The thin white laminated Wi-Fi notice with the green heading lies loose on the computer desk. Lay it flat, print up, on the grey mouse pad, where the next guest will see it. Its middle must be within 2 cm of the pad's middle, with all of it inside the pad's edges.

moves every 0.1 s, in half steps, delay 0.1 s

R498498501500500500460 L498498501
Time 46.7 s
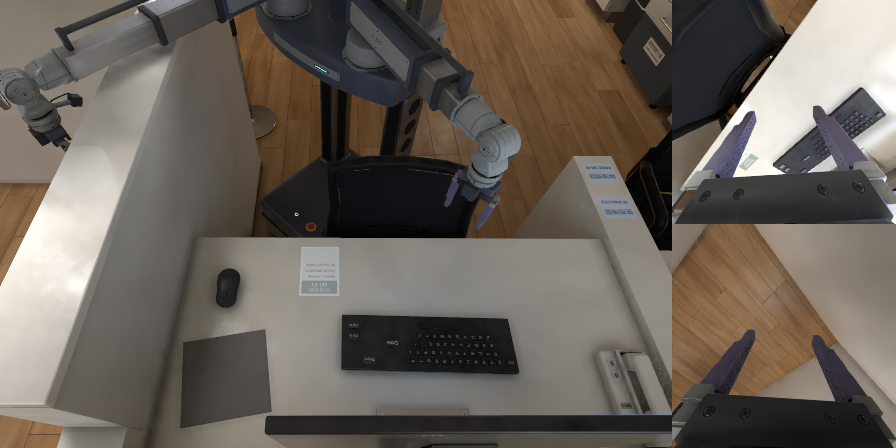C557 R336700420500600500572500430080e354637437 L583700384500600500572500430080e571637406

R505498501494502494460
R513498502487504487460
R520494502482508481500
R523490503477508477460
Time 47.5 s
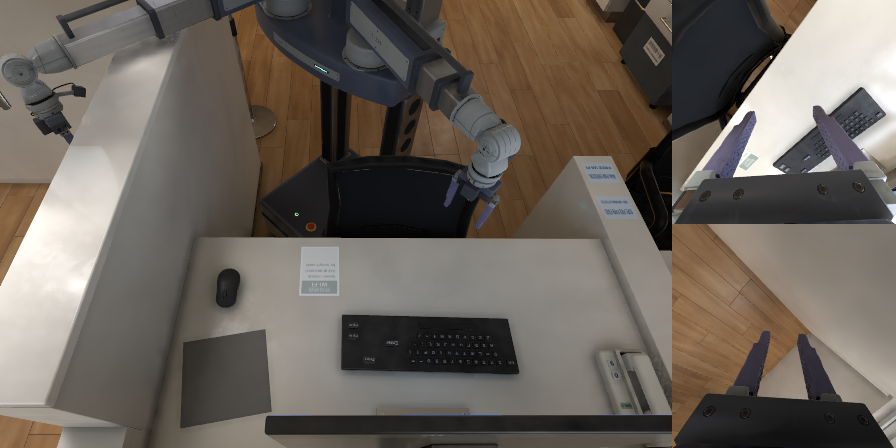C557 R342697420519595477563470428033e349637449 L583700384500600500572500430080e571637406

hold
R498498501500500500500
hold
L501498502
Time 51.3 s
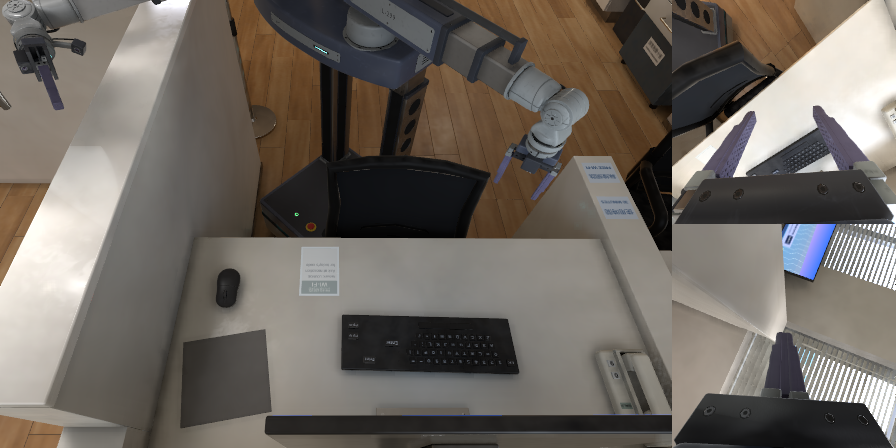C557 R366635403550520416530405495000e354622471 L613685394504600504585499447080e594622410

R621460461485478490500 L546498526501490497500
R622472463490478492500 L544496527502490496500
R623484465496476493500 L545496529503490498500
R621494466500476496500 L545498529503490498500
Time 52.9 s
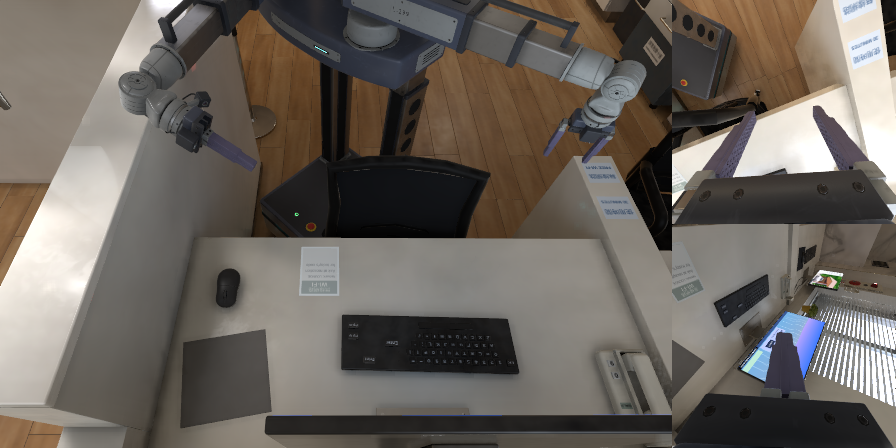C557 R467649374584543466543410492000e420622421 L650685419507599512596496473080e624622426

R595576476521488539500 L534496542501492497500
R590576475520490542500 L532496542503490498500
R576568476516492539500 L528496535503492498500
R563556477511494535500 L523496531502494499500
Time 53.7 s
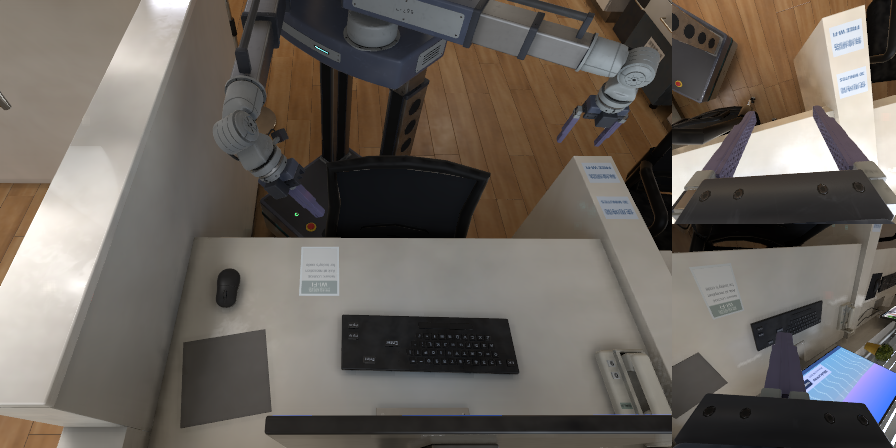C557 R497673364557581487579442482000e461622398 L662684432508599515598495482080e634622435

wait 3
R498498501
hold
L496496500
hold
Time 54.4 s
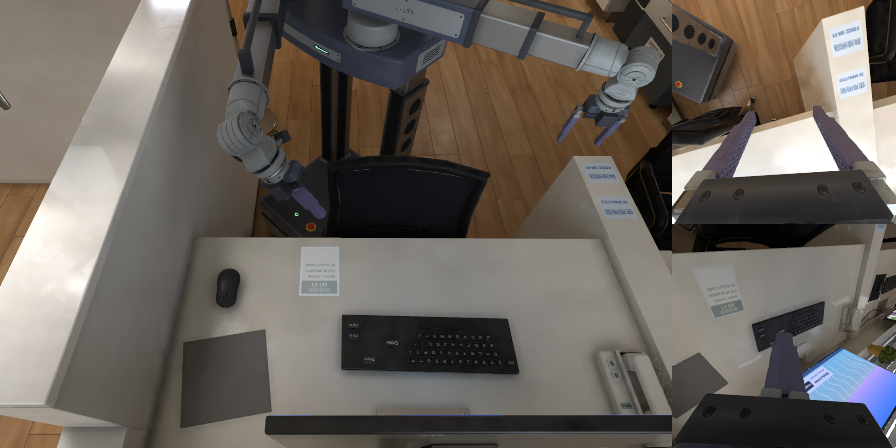C557 R498674364556582488580443482000e463622397 L662684432508599515598495482080e634622435

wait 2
R498500501 L498498501
R498506501e501508502 L498504501e500508500
R498514501e501516502 L498512501e500516500
R497522499e500526500 L498522501e500526500
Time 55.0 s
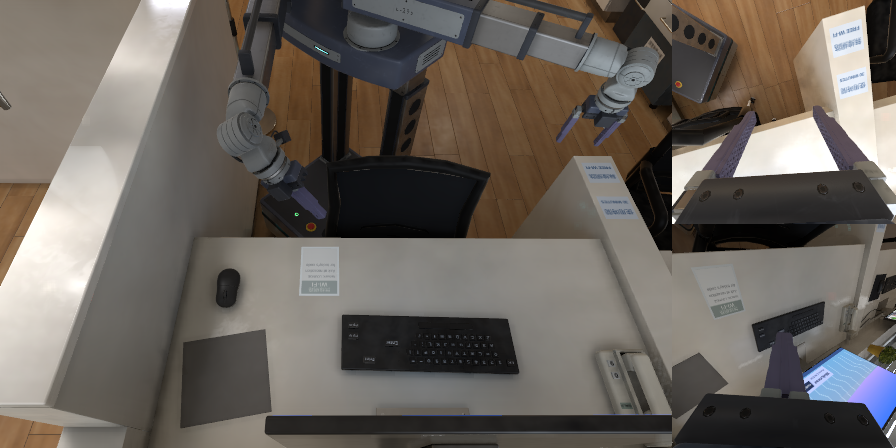C557 R498674364556582488580443482000e463623397 L661685432508599515598495482080e634623435

R497532499e500534500 L498530501e500534500
R496540500e501540502 L498538501e500540500
R498546501e504544502 L498544501e500544500
R498552501e507546500 L497552499e501546502
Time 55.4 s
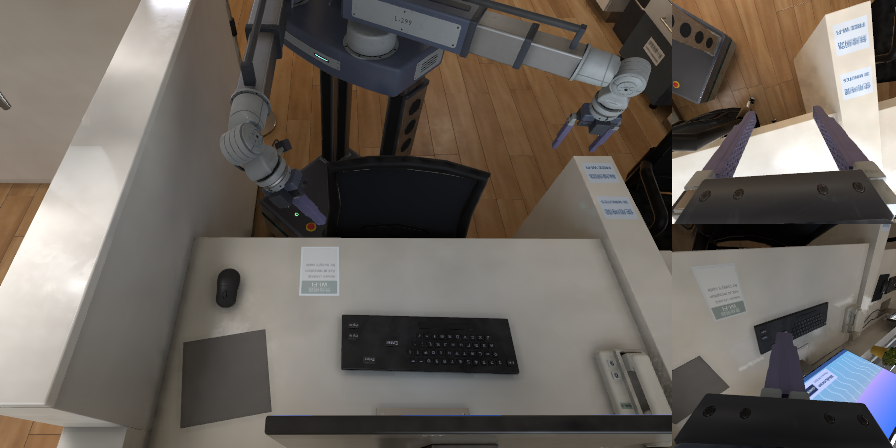C557 R497681364556582488580443482000e463630397 L661692432508599515598495482080e634630435

R498556501e509546499 L497556499e502546503
R498556501499500498500e505546501 L498556501e501546502
R497552502e503546501 L498554501e500546500
R496550500e500544500 L497554499e500544500
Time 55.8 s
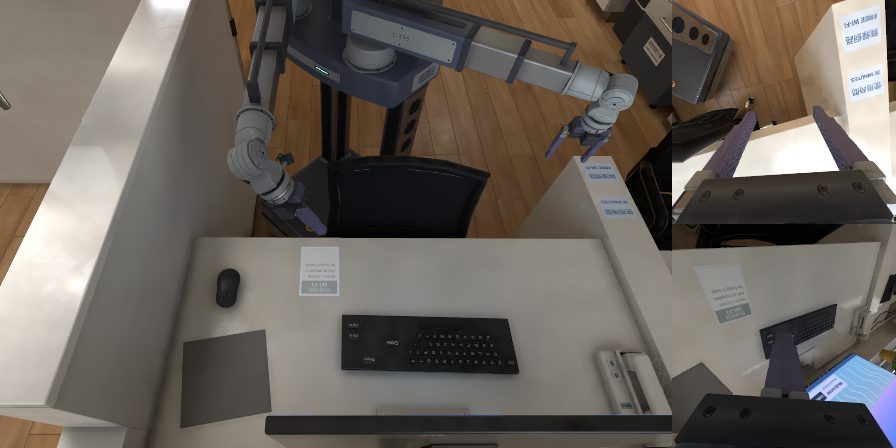C557 R498692364554583488581444482000e464640397 L661702432507599514598495482080e634640436

R496550500e500544500 L497554499e500544500
R498550501e502544499 L498554501e500544500
R498550501e503546501 L498554501e500546500
R498552501e502546499 L498554501e500546500
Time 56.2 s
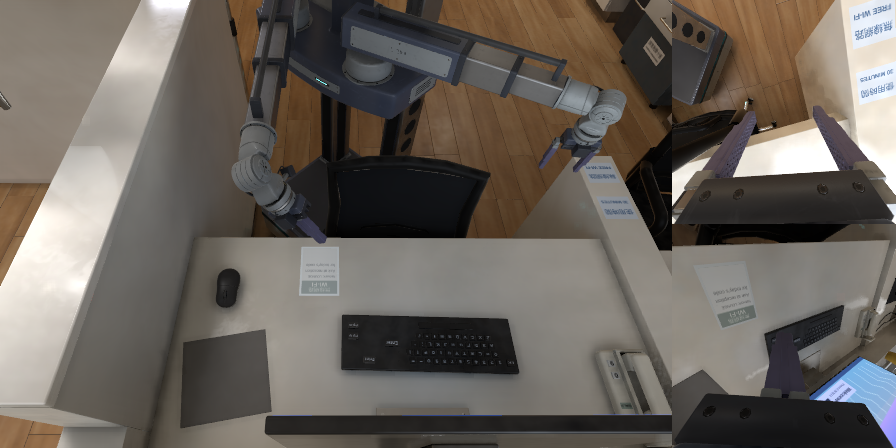C557 R497702364555583488581444482000e464649397 L661712432507599514598495482080e634649435

R497552499e502546499 L498554501e500546500
R497550499e502544499 L498554501e500544500
R498552501e502546499 L498554501e500546500
R498552501e503546501 L497554499e500546500
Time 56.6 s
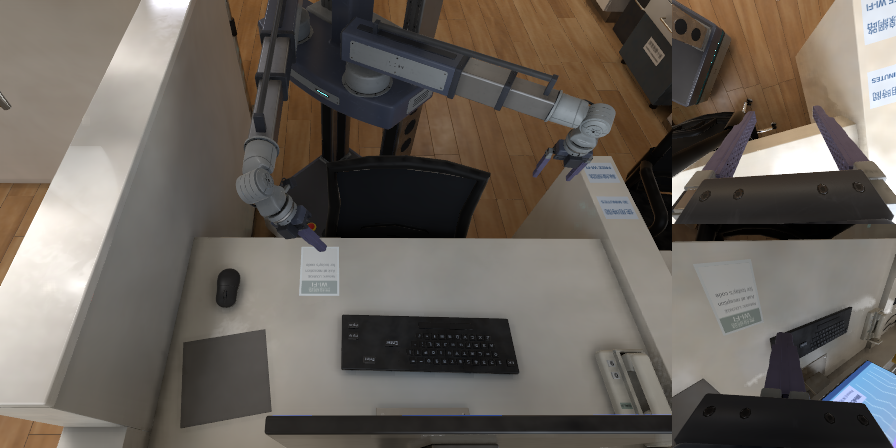C557 R497712364555583488581444482000e464660397 L661722432507599514598495482080e634660436

R498552501e503546501 L497554499e500546500
R498550501e500546500 L497554499e500546500
R498552501e502546499 L498556501e500546500
R497552499e502546499 L498554501e500546500
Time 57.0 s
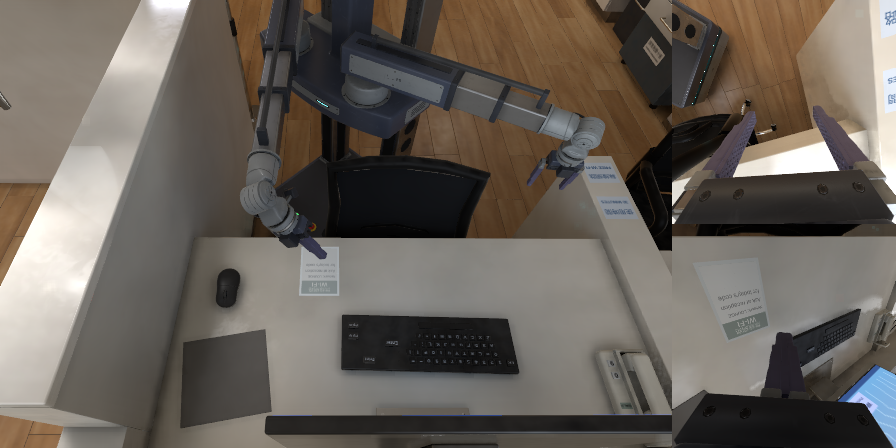C557 R498722364555583488581444482000e464669397 L661732432507599514598495482080e634669435

R497552499e502546499 L498554501e500546500
R498550501e500544500 L498554501e500544500
R498552501e503546501 L498554501e500546500
R498552501e503544501 L498554501e500544500
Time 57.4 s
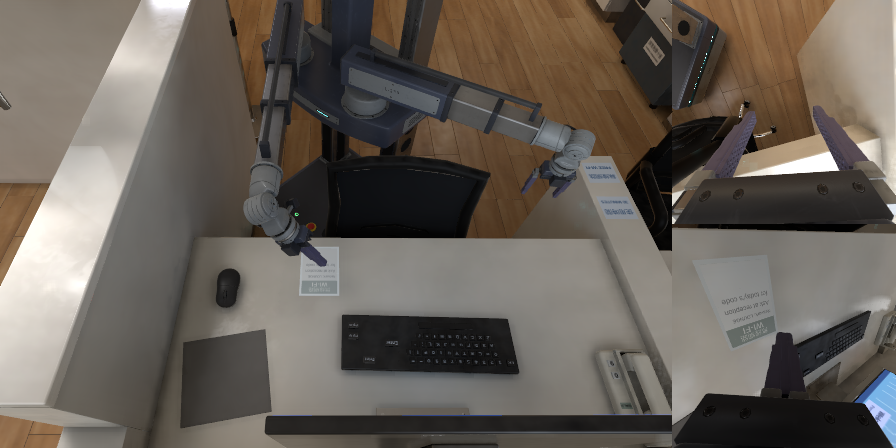C557 R498732364554583488581444482000e464680397 L661742432507599514598495482080e634680436

R498550501e500546500 L498552501e500546500
R498548501e500546500 L498552501e500546500
R497546499e498546501 L497548499e499546498
R497540499e496544500 L497542499e498544497
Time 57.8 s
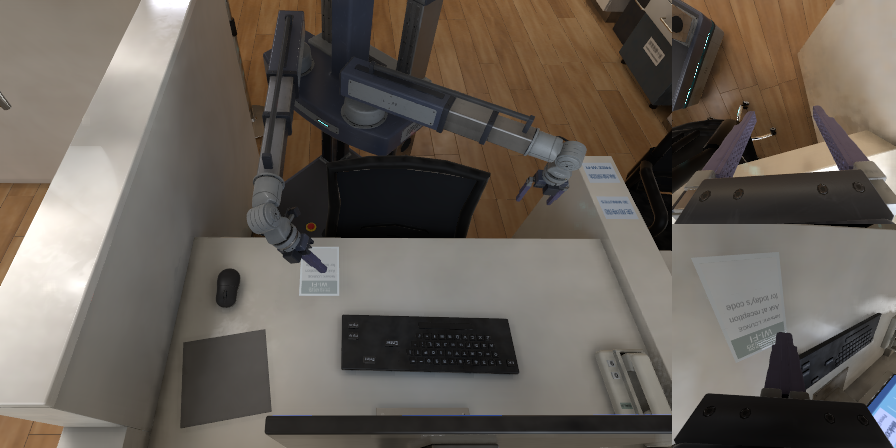C557 R498742364555583488581444482000e464690397 L661752432507599514598495482080e634690436

R498530501e497536502 L498532501e500536496
R498518501e498522501 L498518501e502522499
R498508501e500510500 L498506501e502510499
hold
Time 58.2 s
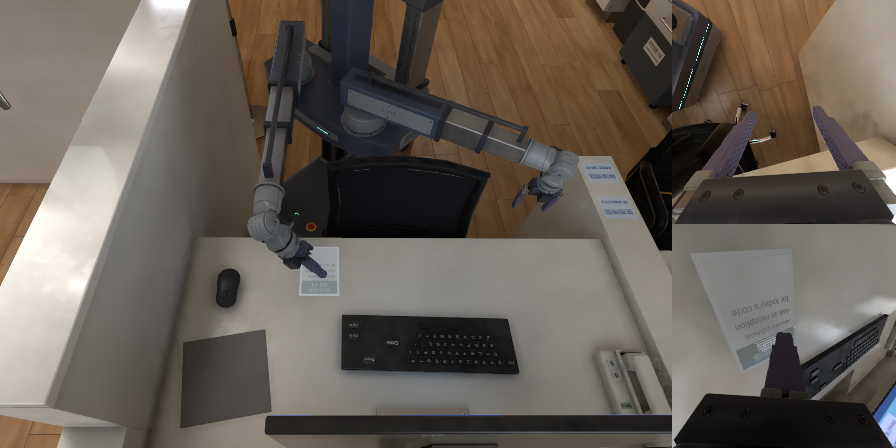C557 R497749364556582488580443482000e463697397 L661759432508599515598495482080e634697435

hold
L500496500
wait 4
R500500500 L498498501
L498500501
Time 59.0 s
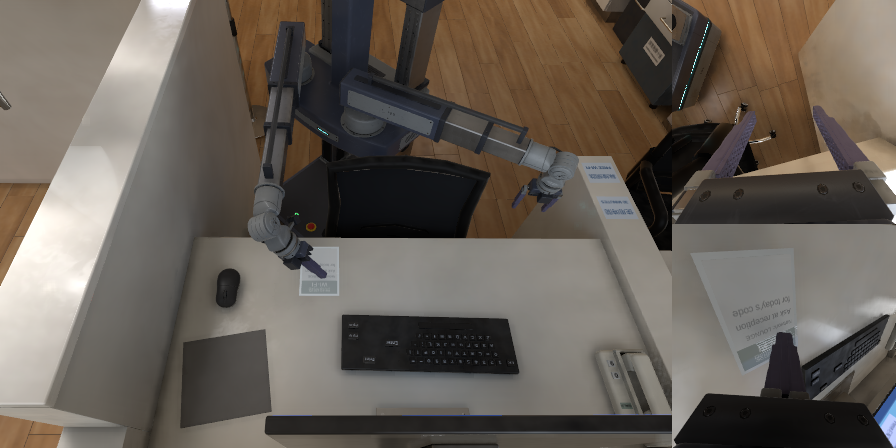C557 R497749364556582488580443482000e463698397 L661760432508599515598495482080e634698435

R498502501 L498502501
R498504501 L498502501
R498504501 L498504501
R498504501 L498502501
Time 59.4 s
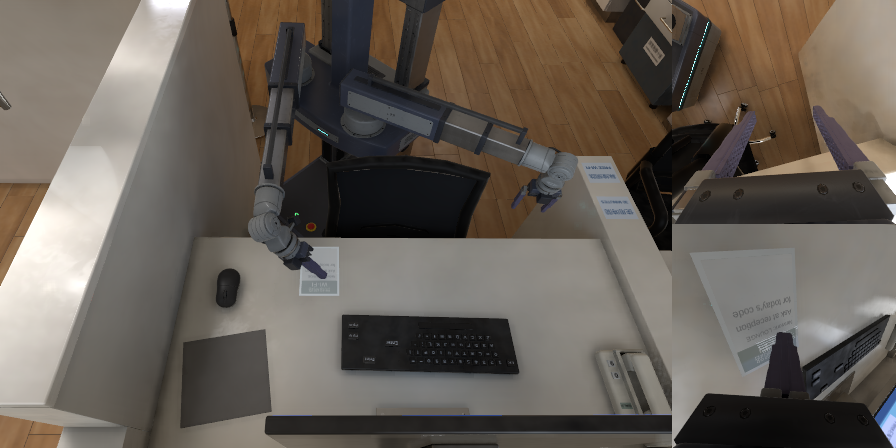C557 R497750364556582488580443482000e463699397 L661761432508599515598495482080e634699435

R497506499 L498504501
R497506499 L498504501
R498508501 L499506498
R498508501 L499506498
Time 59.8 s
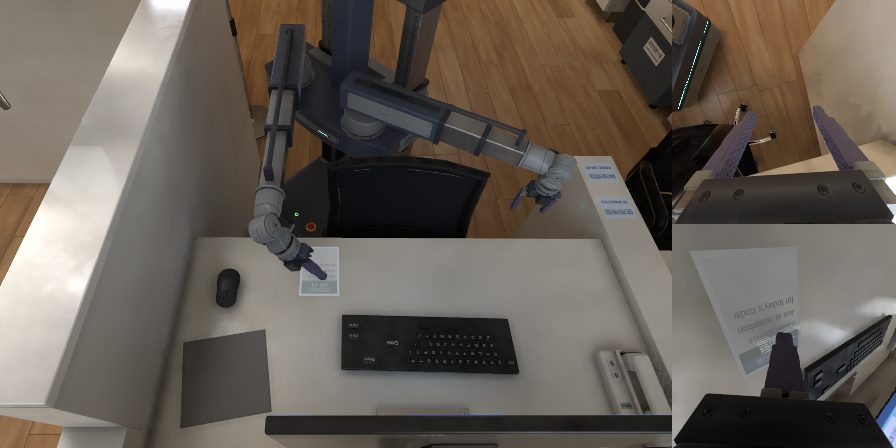C557 R497752364556582488580443482000e463700397 L661762432508599515598495482080e634700435

R498508501 L498506501
R498508501 L498506501
R498508501 L498508501
R498496501e502498499 L498494501e500498500
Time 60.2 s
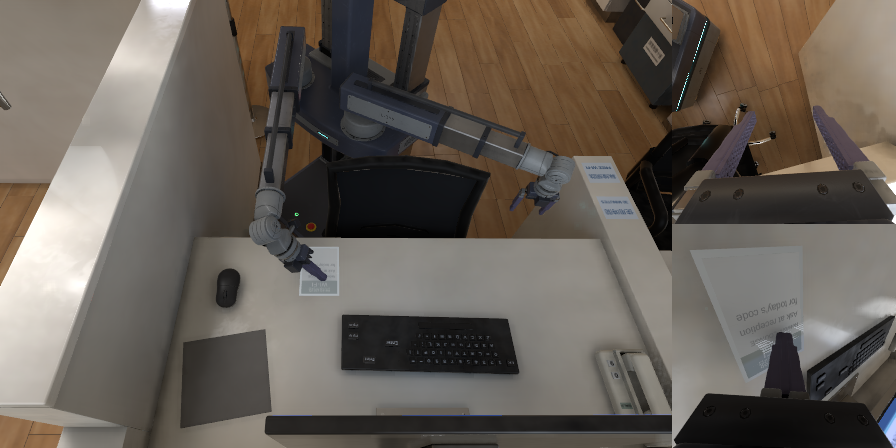C557 R497753364556582488580443482000e463702397 L661764432508599515598495482080e634702435

hold
hold
R498500501
hold
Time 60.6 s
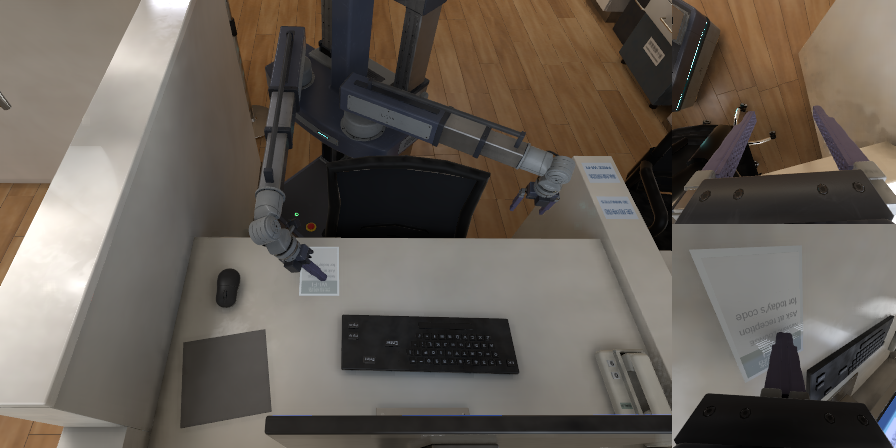C557 R497753364556582488580443482000e463702397 L661764432508599515598495482080e634702435

hold
R498500501501500502500
R497502502499500503500
R493502509
R491502519
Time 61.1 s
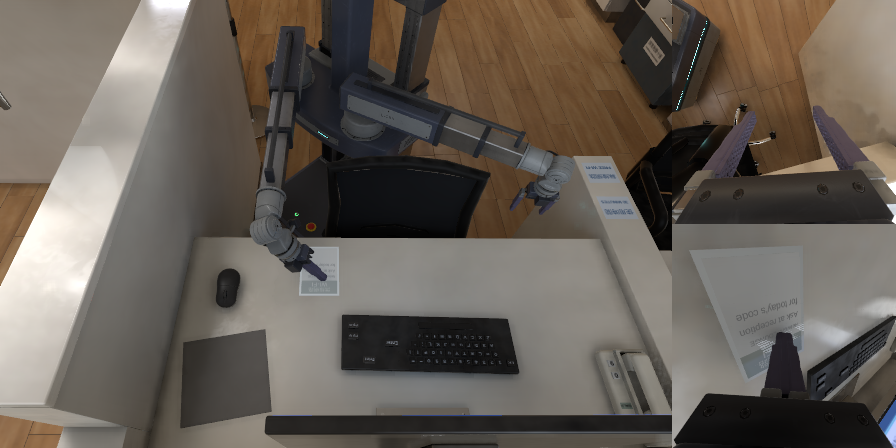C557 R497753365555583488581444483000e463702397 L661764432508599515598495482080e634702435

R483502531
R478502541
R471502550
R465502555
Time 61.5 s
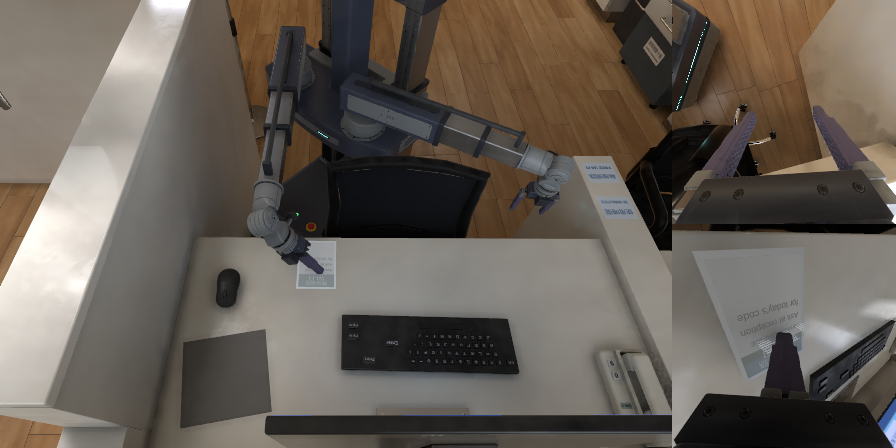C557 R494753371555582487581443483000e461702403 L661764432508599515598495482080e634702435

R462502557
R464502554
R466502548
R467502538
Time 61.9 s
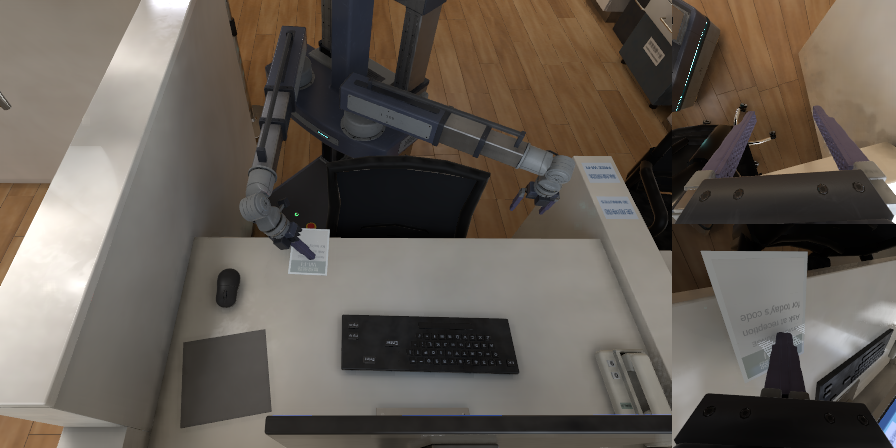C557 R488753382555583487581444483000e456702414 L661764433508599515598495482080e634702435

R475502529
R483500519
R490492511501498495500
R491482508499498487540
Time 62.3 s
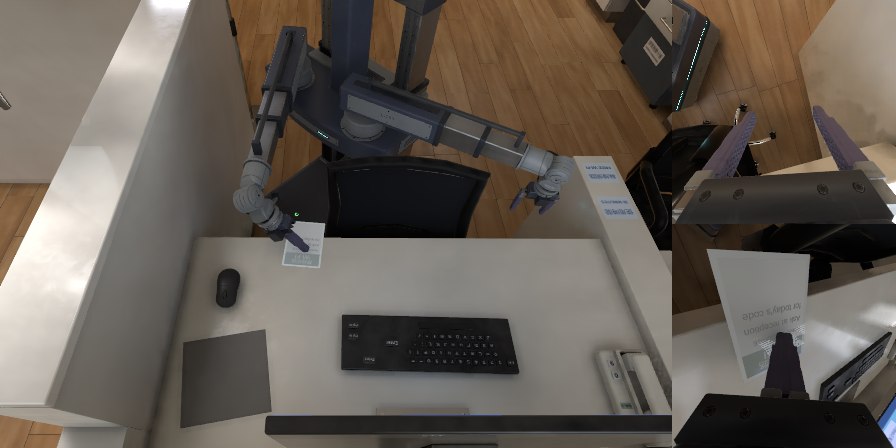C557 R484753388556582487580443483000e452702420 L661764432508599515598495482080e634702435

R480470517498494478540
R468460533498490473540
R460452542495488468540
R456446547494484466540
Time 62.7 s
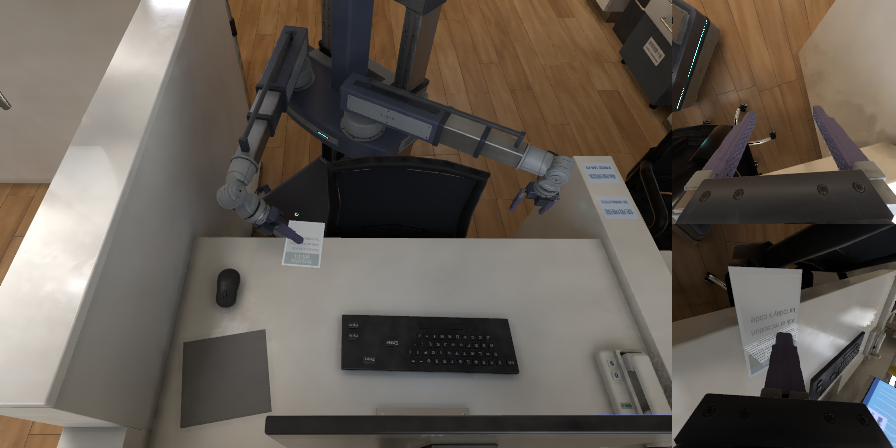C557 R479747392569572489571431488002e443702423 L661764432508599515598495482080e634702435

R456448547494484471540
R460458542497484476540
R466470534500486484540
R474482522501488490540
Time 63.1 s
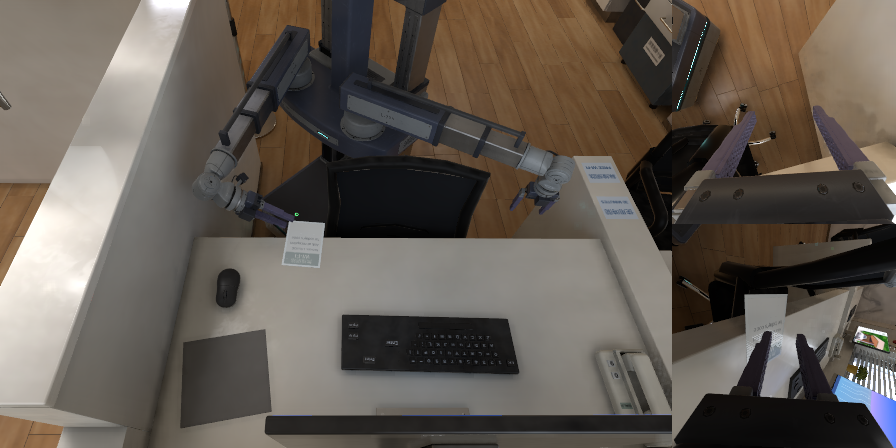C557 R471737402582557495557418498038e428702428 L661764432508599515598495482080e634702435

R485492514500492496537
hold
hold
hold
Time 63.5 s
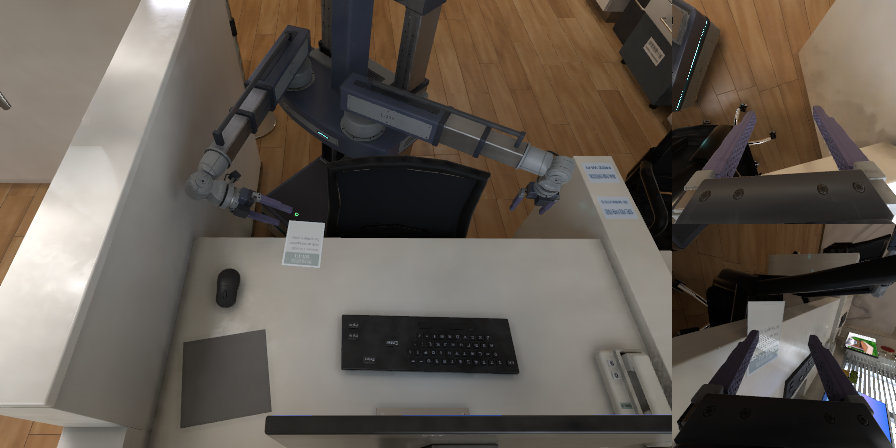C557 R469736404584555499555416501074e424702429 L661764432508599515598495482080e634702435

hold
hold
R498504501e500506500 L498502501e500506500
R498516501e500520500 L498516501e500520500
R498534501e500534500 L498534501e500534500
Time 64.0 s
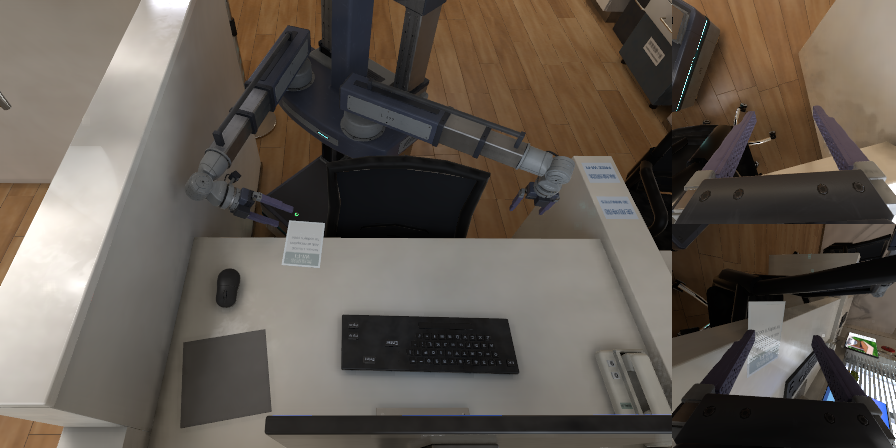C557 R469737404584555499555416500079e424702428 L661765432508599515598495482080e634702435

R497548499e502544499 L498548501e501544502
R497556499e503548501 L500554500e502548503
R498556501e504546500 L500556500e501546502
R498550501e503544501 L497552499e500544500
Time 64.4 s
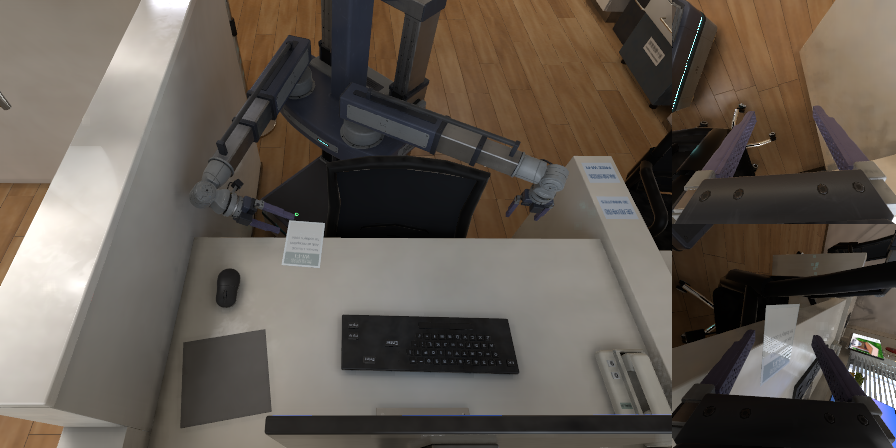C557 R468747404583556499556417500079e424711428 L661774432507599514598495482080e634711435

R498538501e496544500 L497542499e498544497
R498520501e496528500 L498524501e498528497
L498506501
R498496501
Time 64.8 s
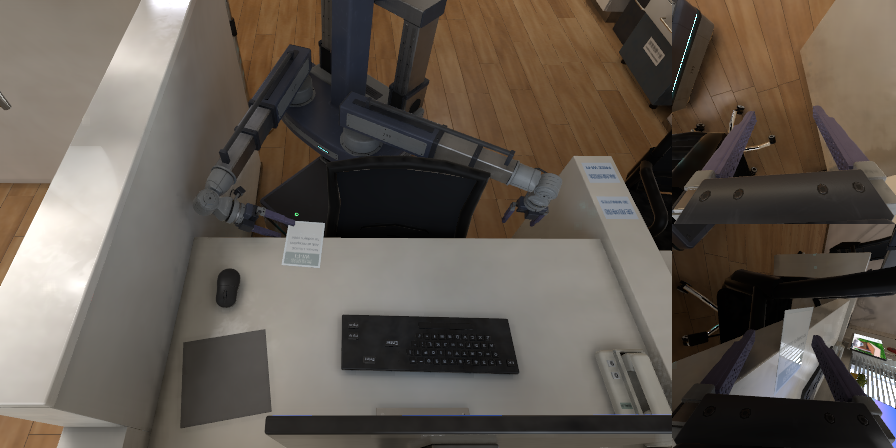C557 R469754404584554499554416500079e424720428 L661782432508599515598495482080e634720435

hold
hold
R519494500502502496500
R541488499504504495460
R550486498503504494460
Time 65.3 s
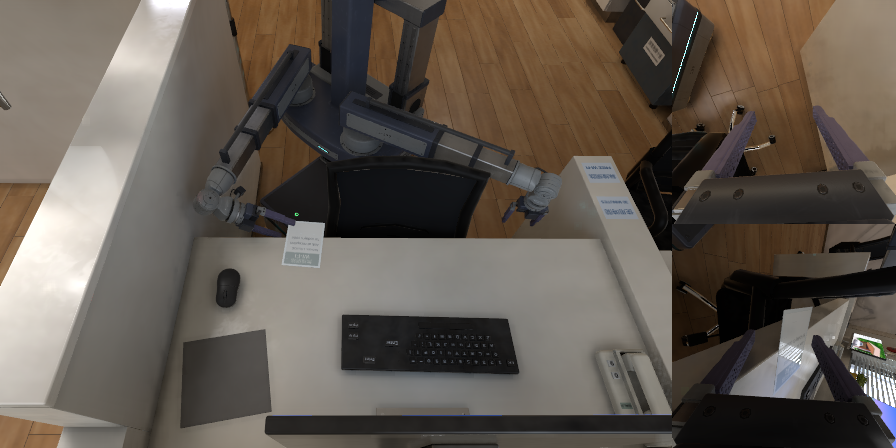C557 R470753404584554499554416500079e425719428 L661781432508599515598495482080e634719435

R543488498503502494460
R531490498
R521492499502502496500
R509490499502502496460
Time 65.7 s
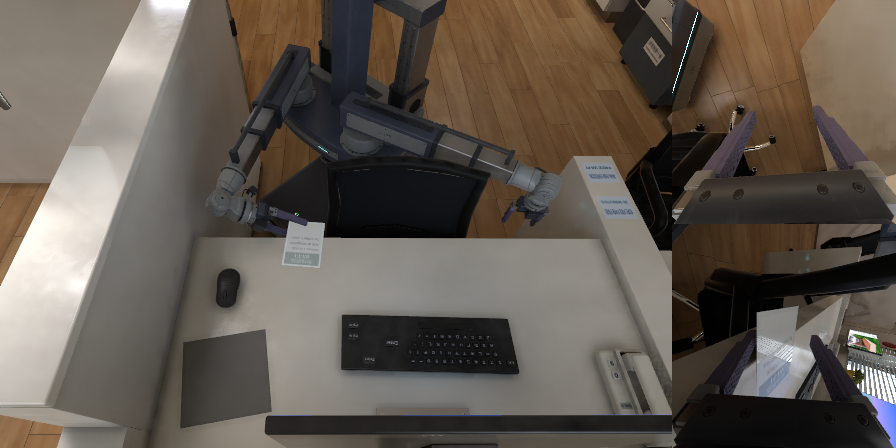C557 R479751403586551499550414497070e432719428 L661781432508599515598495482080e634719435

R497488499500500496460
R492486498499500494460
R492484498499500494460
R495484499500500493466
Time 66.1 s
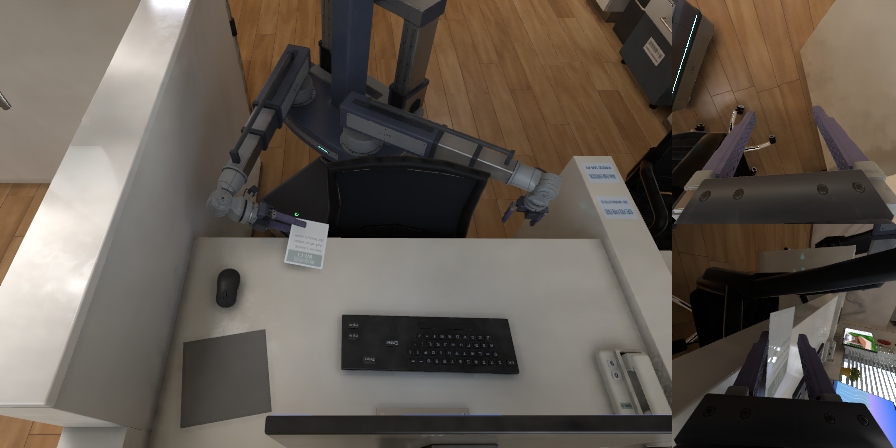C557 R480749403588547498547412496034e432719428 L661781432508599515598495482080e634719435

R495484499500500493500
R493486500499500494500
R493486500499500494500
R493490500500500496500
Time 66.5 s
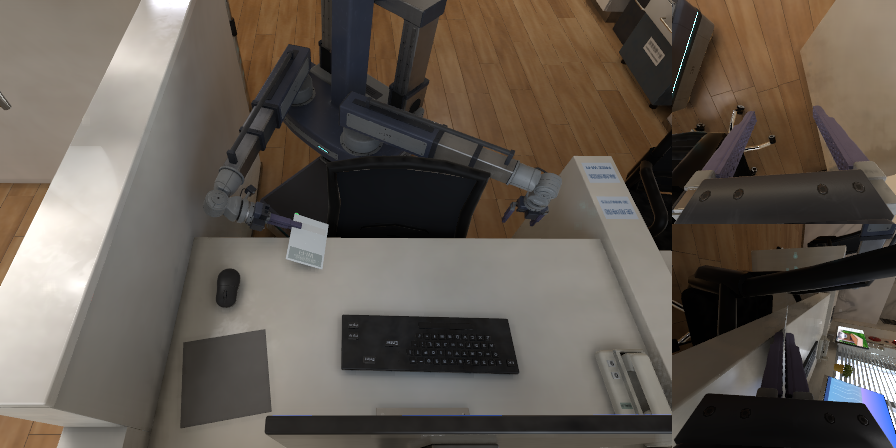C557 R479746403590543498543410496001e430719428 L661781432508599515598495482080e634719435

R495492499
R497494499501500497500
hold
hold
